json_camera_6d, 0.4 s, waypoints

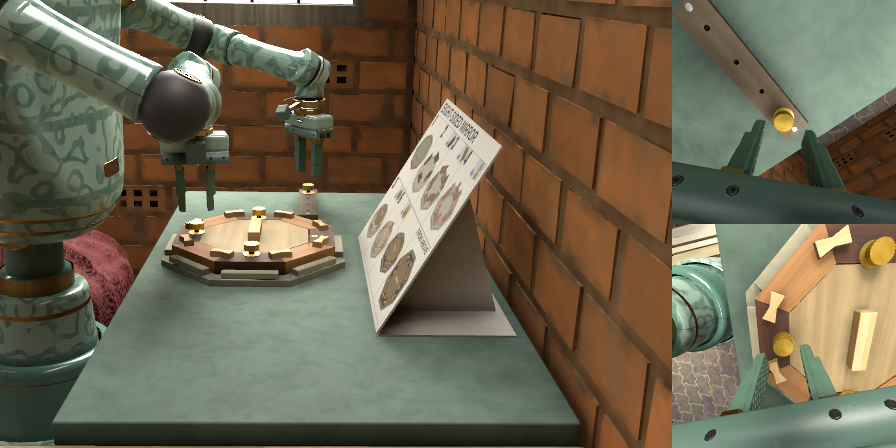R -239 -35 1360, -2 96 29, 97 -5 23, 36. L -59 -120 1721, -2 95 30, -64 -24 73, 42. Base. Camera 1284, 2 -96 -29
{"right": {"position": [-0.239, -0.035, 1.360], "rotation": [-0.234, -0.288, 0.928, 0.972, -0.051, 0.229], "gripper": 0.036}, "left": {"position": [-0.059, -0.120, 1.721], "rotation": [-0.765, 0.181, -0.618, -0.643, -0.238, 0.728], "gripper": 0.042}, "base": [0.000, 0.000, 0.000]}

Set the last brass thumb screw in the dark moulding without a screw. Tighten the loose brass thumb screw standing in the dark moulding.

{"right": {"position": [-0.240, -0.005, 1.370], "rotation": [-0.234, -0.289, 0.929, 0.972, -0.050, 0.229], "gripper": 0.036}, "left": {"position": [-0.060, -0.089, 1.729], "rotation": [-0.766, 0.180, -0.617, -0.642, -0.239, 0.728], "gripper": 0.042}, "base": [0.000, 0.000, 0.000]}
